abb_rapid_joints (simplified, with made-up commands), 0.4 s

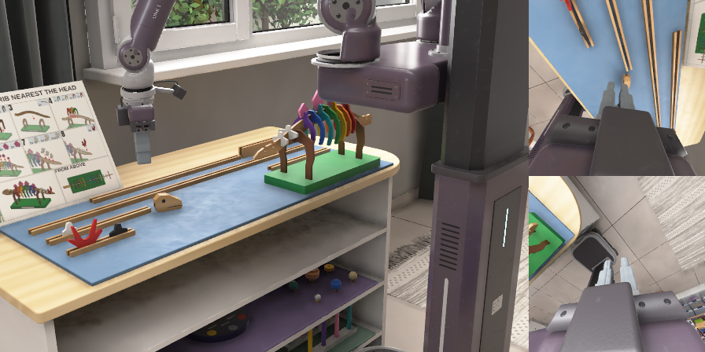R joints 71 -10 52 109 0 29 -44, 145 -439 1009, 0 0 -100, -47 -88 0, 16. L joints 36 38 38 77 12 27 13, 415 422 890, 8 -6 -99, 87 -49 10, 12. Torso joints 780. Base. Camera -695 1192 1280, 66 -68 -31, -72 -69 -2
T_ROB_R: MoveAbsJ [71.5,-9.9,52.3,109.1,0.0,28.6,-43.5], v10, fine, tool0;
T_ROB_R: g_MoveTo 16.5;
T_ROB_L: MoveAbsJ [36.3,37.7,37.5,77.0,12.4,26.5,13.4], v10, fine, tool0;
T_ROB_L: g_MoveTo 11.7;
Set_torso [780.3];
Set_base [0.0,0.0,0.0];

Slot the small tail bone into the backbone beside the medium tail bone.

T_ROB_R: MoveAbsJ [71.4,-9.9,52.3,109.2,-0.2,28.5,-43.3], v10, fine, tool0;
T_ROB_L: MoveAbsJ [44.6,60.3,25.9,55.2,10.7,35.2,26.6], v300, fine, tool0;
Set_base [0.0,0.2,0.0];
